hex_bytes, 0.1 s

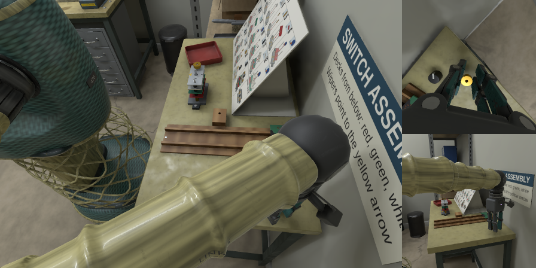R 120 479 154, 0 100 0, -92 0 -39, 24. Camera 521, -7 80 60, 100 8 0

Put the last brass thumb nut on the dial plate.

757800738800800800DB9
